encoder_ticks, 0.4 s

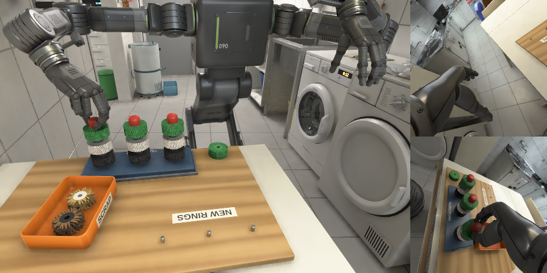R joints 115 84 -111 86 124 -68 -61, 435 -464 165, -1 -1 -100, 55 83 -1, 21, tips 14 29 124, 24 66 125, 6 65 125, -10 40 60, -21 40 54. L joints 83 47 -56 119 60 -100 60, 481 183 260, 0 0 -100, -100 0 0, 96, tips 15 12 123, 21 -106 124, 4 -106 125, -13 -107 122, -28 -104 102. Torso joints 242. Base. Camera 1007 -305 421, -85 18 -49, 20 98 1
3353,3002,781,3029,3454,1270,1353,21,14,29,124,24,66,125,6,65,125,-10,40,60,-21,40,54,2992,2578,1410,3403,2728,909,2729,96,15,12,123,21,-106,124,4,-106,125,-13,-107,122,-28,-104,102,242,0,0,2048

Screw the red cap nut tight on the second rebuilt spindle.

3342,3105,824,3255,3068,1427,2044,6,16,42,121,23,59,123,6,58,123,-10,42,56,-21,41,52,2992,2577,1410,3402,2727,909,2728,96,15,12,123,21,-106,124,4,-106,125,-13,-107,122,-28,-104,102,242,0,0,2048
